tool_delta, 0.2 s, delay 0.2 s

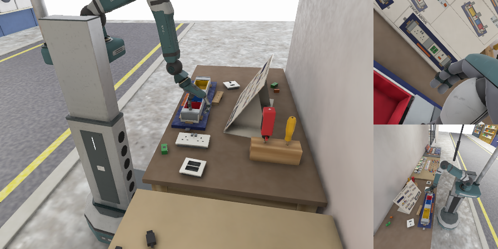R 38 607 1081, -3 100 -2, 95 2 -32, 62, tips 15 8 124, 24 85 125, 6 86 125. Base. Camera 688, -2 54 84, 100 3 0

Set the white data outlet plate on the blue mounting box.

R499500469496500500534t501479498i500518500m500520500 B500500500
